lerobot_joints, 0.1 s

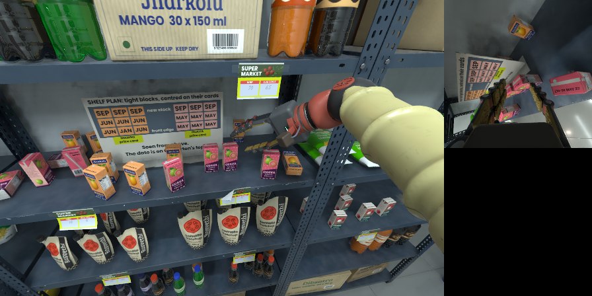R joints 21 -22 13 99 50 68 4, 515 25 132, 61 53 -59, -29 -55 -79, 58. Torso joints 37. Base. Head -10 32. Camera 61 176 400, 83 -15 -53, -17 -98 0
{"j1.pos": 21.4, "j2.pos": -21.6, "j3.pos": 12.6, "j4.pos": 98.7, "j5.pos": 50.4, "j6.pos": 68.0, "j7.pos": 4.5, "grip.pos": 44, "t1.pos": 36.7, "forward.pos": 0.0, "left.pos": 0.0, "turn_left.pos": 0.0, "pan.pos": -10.0, "tilt.pos": 32.0}

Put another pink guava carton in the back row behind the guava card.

{"j1.pos": 20.9, "j2.pos": -18.8, "j3.pos": 13.3, "j4.pos": 97.8, "j5.pos": 53.8, "j6.pos": 64.7, "j7.pos": 10.4, "grip.pos": 44, "t1.pos": 36.7, "forward.pos": 0.1, "left.pos": -0.2, "turn_left.pos": 0.0, "pan.pos": -10.1, "tilt.pos": 32.2}
